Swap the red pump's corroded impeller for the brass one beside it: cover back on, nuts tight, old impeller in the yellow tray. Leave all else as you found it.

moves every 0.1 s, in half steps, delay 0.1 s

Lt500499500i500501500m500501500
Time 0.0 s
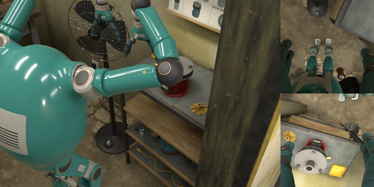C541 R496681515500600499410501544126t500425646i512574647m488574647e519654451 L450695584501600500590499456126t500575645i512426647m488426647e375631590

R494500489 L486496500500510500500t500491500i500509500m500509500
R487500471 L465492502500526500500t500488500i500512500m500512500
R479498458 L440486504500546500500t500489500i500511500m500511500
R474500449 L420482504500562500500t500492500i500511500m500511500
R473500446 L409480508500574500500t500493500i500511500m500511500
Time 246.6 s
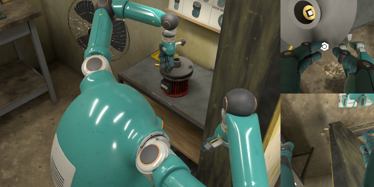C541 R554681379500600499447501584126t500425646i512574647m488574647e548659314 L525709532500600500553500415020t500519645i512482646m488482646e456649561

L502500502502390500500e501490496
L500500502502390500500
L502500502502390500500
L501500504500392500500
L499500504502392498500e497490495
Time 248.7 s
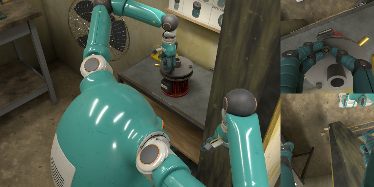C541 R554681379500600499447501584126t500425646i512574647m488574647e548658314 L524711535500600500463500593009t500513645i512486646m488488646e455643559

L502500500500546500500m500503499
L502500498500586500500m500504499
L504500499498606500500t500495499i500504499
L504500499498610500500t500495498e504502501
L502500498498608500500
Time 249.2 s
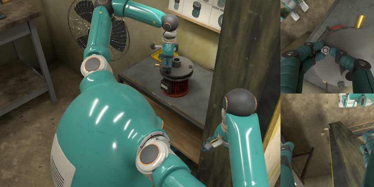C541 R554681379500600499447501584126t500425646i512574647m488574647e548658314 L525712535500600500536500593008t500512645i512486646m488488646e456645560

L503500496500608500500i500505498m500505498
L503500496500608500500t500493497
L503500496498610500500i500506498m500506498e502506502
L503500496498612500500
L501500496498610500500
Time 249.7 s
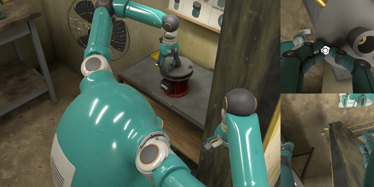C541 R554681379500600499447501585126t500425646i512574647m488574647e548659314 L525712534500600500598500517007t500512645i512486646m488488646e457647561

L501500496498608500500e500504502
L500500498500610500500
L500500498500610500500
L498500498498610500500t500494498
L498500498498608500500m500507497e498504502
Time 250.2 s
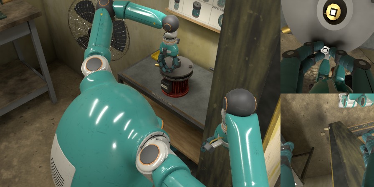C541 R553681379500600499447501584126t500425646i512574647m488574647e548659314 L525712533500600500566500425007t500511645i512486646m488488647e457650561

L498500498498610500500
L498500500498610500500m500506498
L498500500498608500500m500507497
L500500500500608500500t500493497i500506498e498502502
L500500500500610500500
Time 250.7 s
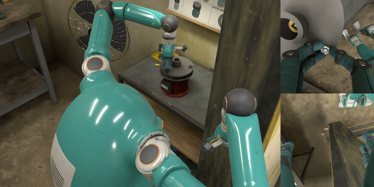C541 R553681379500600499447501584126t500425646i512574647m488574647e548658314 L524712533500600500470500405007t500511645i512487646m488489646e456651562

L500500502498610500500
L500500502498610500500
L500500502498608500500e498506502
L500500502498610500500t500494498i500504499m500505498
L500500502500610500500t500498499i500501499m500502499
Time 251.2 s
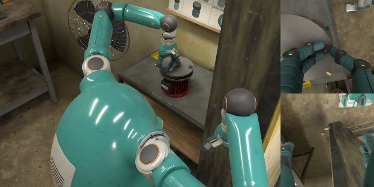C541 R554681379500600499447501585126t500425646i512574647m488574647e548658314 L524712534500600500403500477007t500512645i512487646m488489646e455653563

L502500502500602500500t500501500i500499500m500499500e502502500
L502500500500564500500t500502500i500498500m500498500
Lt500503500i500497500m500497500
Lt500504500i500496500m500495500
L498502500500500502500
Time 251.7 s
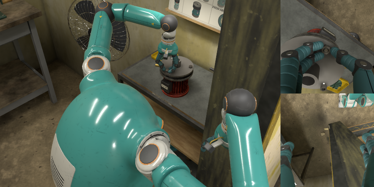C541 R554681379500600499447501584126t500425646i512574647m488574647e548658314 L524712534500600500403500525014t500515645i512484646m488485646e456654563

Li500499500m500497500
L500500500500492500500i500501500
L500494498500454500500t500501500
L500488498500414500500
L499486496502398500500t500502500i500499500
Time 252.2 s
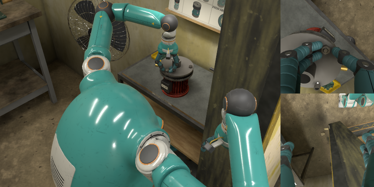C541 R554681379500600499447501584126t500425646i512574647m488574647e548658314 L524710534500600500400499493017t500518645i512483646m488483646e456653563

L495490493502392500500e495484495
L497494493502392500500e495482495
L501498496502392498500
L502500498500392500500
L502500498500392500500
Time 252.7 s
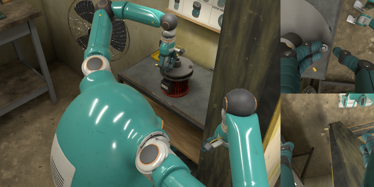C541 R554681379500600499447501585126t500425646i512574647m488574647e548658314 L524709532500600500454500411020t500519645i512482646m488483646e456651562

L504500499502392500500e503490496
L504500501502392500500
L504498501502392500500
L504500501502392500500
L505504505502392500500e501488496
